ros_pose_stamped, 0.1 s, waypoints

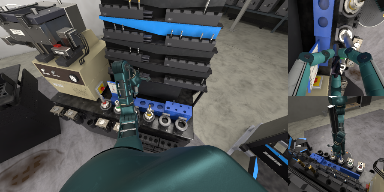R 495 -249 311, 0 0 -100, -30 96 0, 10, tips 0 -12 152, 12 7 152, -12 7 152. Base. Head -35 52. Camera 92 -43 835, 50 -35 -79, -57 -82 0
pose: {position: {x: 0.4952, y: -0.2491, z: 0.3113}, orientation: {x: 0.149, y: -0.989, z: 0.002, w: 0.001}}
gripper: {position: 0.0101}
thumb: {thumb_x: 0.0000, thumb_y: -0.0125, thumb_z: 0.1517}
index: {index_x: 0.0115, index_y: 0.0067, index_z: 0.1523}
middle: {middle_x: -0.0123, middle_y: 0.0071, middle_z: 0.1520}
base: {forward: 0.0000, left: 0.0000, turn_left: 0.000}
head: {pan: -0.612, tilt: 0.910}

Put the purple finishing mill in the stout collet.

pose: {position: {x: 0.5266, y: -0.2028, z: 0.3153}, orientation: {x: 0.156, y: -0.988, z: 0.002, w: 0.000}}
gripper: {position: 0.0000}
thumb: {thumb_x: 0.0000, thumb_y: -0.0013, thumb_z: 0.1462}
index: {index_x: -0.0056, index_y: -0.0028, index_z: 0.1419}
middle: {middle_x: 0.0038, middle_y: -0.0024, middle_z: 0.1424}
head: {pan: -0.609, tilt: 0.910}
